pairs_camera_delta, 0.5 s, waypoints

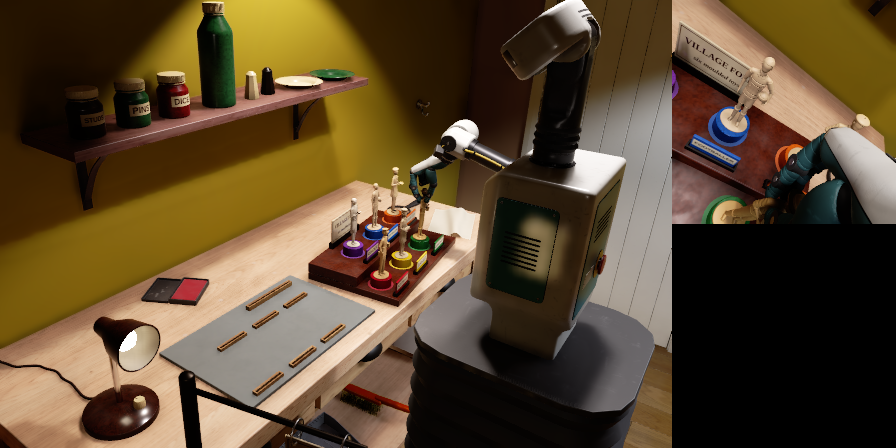R 250 -75 1681, 2 93 37, -81 -20 55, 6, tips 15 33 124, 24 52 125, 6 56 125, -10 43 56, -22 42 51. Base. Camera 1684, 2 -91 -42

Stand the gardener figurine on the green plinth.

position x=+1 y=+3 z=+2 rotation rx=+0.0 ry=-0.1 rz=+0.0 grip=-6 thumb thumb_x=+1 thumb_y=+13 thumb_z=-4 index index_x=-2 index_y=-7 index_z=-3 middle middle_x=-1 middle_y=-6 middle_z=-3 ring ring_x=+0 ring_y=+0 ring_z=+0 little little_x=+0 little_y=+0 little_z=+0 | base forward=+0 left=+0 turn_left=+0.0
